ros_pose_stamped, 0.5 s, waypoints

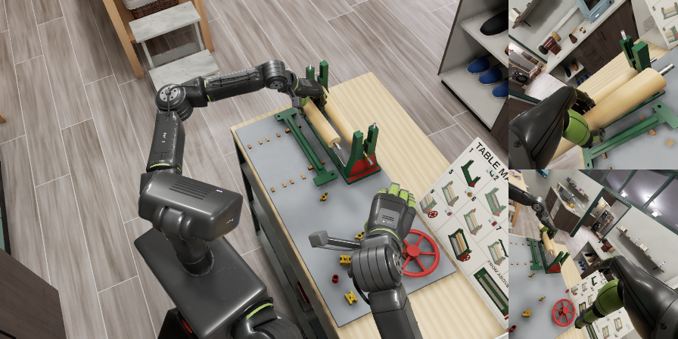R 349 -196 474, 29 17 -94, 81 47 34, 96, tips 15 -12 123, 21 106 124, 4 106 125, -13 107 122, -28 104 102. L 597 283 206, 0 0 -100, -97 26 -1, 37, tips 17 -20 124, 21 -72 125, 4 -72 125, -12 -72 122, -27 -69 109. Base. Camera -44 -434 1310, 28 50 -82, 78 -61 -11
right_pose: {position: {x: 0.3487, y: -0.1964, z: 0.4741}, orientation: {x: 0.491, y: 0.854, z: 0.150, w: 0.086}}
right_gripper: {position: 0.0960}
right_thumb: {thumb_x: 0.0150, thumb_y: -0.0120, thumb_z: 0.1231}
right_index: {index_x: 0.0211, index_y: 0.1056, index_z: 0.1242}
right_middle: {middle_x: 0.0040, middle_y: 0.1063, middle_z: 0.1253}
right_ring: {ring_x: -0.0125, ring_y: 0.1067, ring_z: 0.1216}
right_little: {little_x: -0.0281, little_y: 0.1044, little_z: 0.1022}
left_pose: {position: {x: 0.5971, y: 0.2828, z: 0.2056}, orientation: {x: -0.609, y: 0.793, z: -0.002, w: 0.001}}
left_gripper: {position: 0.0371}
left_thumb: {thumb_x: 0.0165, thumb_y: -0.0200, thumb_z: 0.1245}
left_index: {index_x: 0.0210, index_y: -0.0721, index_z: 0.1255}
left_middle: {middle_x: 0.0036, middle_y: -0.0720, middle_z: 0.1252}
left_ring: {ring_x: -0.0123, ring_y: -0.0722, ring_z: 0.1217}
left_little: {little_x: -0.0272, little_y: -0.0694, little_z: 0.1090}
base: {forward: 0.0000, left: 0.0000, turn_left: 0.000}

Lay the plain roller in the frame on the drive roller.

right_pose: {position: {x: 0.3487, y: -0.1968, z: 0.4744}, orientation: {x: 0.491, y: 0.854, z: 0.151, w: 0.086}}
left_pose: {position: {x: 0.6647, y: 0.2590, z: 0.2835}, orientation: {x: -0.605, y: 0.796, z: -0.006, w: 0.001}}
left_gripper: {position: 0.0217}
left_thumb: {thumb_x: 0.0155, thumb_y: -0.0530, thumb_z: 0.1135}
left_index: {index_x: 0.0204, index_y: -0.0527, index_z: 0.1203}
left_middle: {middle_x: 0.0044, middle_y: -0.0613, middle_z: 0.1219}
left_ring: {ring_x: -0.0118, ring_y: -0.0679, ring_z: 0.1207}
left_little: {little_x: -0.0262, little_y: -0.0684, little_z: 0.1090}
